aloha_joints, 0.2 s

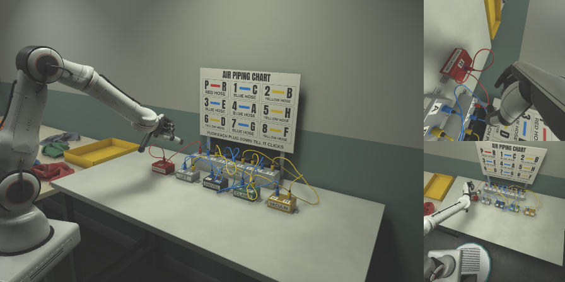R joints 28 14 114 -60 -30 -9, 719 -262 155, 62 -58 -52, 68 73 -1, 37, tips 20 27 165, 21 108 168, 9 62 106, -14 57 94, -30 56 85. Torso joints 471. Base. Camera -599 -744 596, 93 22 -30, 24 -97 1
[0.481, 0.241, 1.992, -1.043, -0.515, -0.160, 0.27, 0.020, 0.027, 0.165, 0.021, 0.108, 0.168, 0.009, 0.062, 0.106, -0.014, 0.057, 0.094, -0.030, 0.056, 0.085, 0.471, 0.000, 0.000, 0.000]

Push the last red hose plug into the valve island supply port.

[0.523, 0.128, 2.117, -1.125, -0.552, -0.085, 0.27, 0.020, 0.027, 0.165, 0.022, 0.108, 0.168, 0.009, 0.062, 0.105, -0.014, 0.057, 0.093, -0.030, 0.056, 0.085, 0.471, 0.000, 0.000, 0.000]
